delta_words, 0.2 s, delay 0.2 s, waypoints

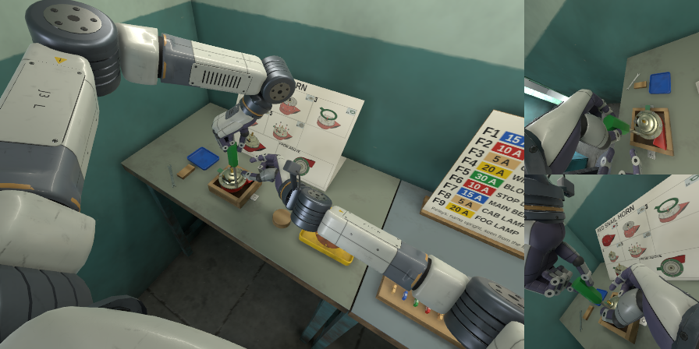R -32 481 462, -88 31 37, 39 0 92, 23, tips 15 21 124, 15 73 125, 6 44 74, -10 40 66, -22 40 60. L -80 438 489, -1 100 -1, 100 1 0, 11, tips 16 -28 124, 16 -64 125, 7 -45 62, -10 -43 56, -22 -42 51. Base. Head 24 48. Camera 645, 0 74 67, 100 0 0

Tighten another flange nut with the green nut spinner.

R right 0 tipaway 0 open 1t500500500i500500500m500500500r500500500l500500500 L right 2 cw 49 close 11t501487496i501513496m500500500r500500500l501501501 B500500500 E499500
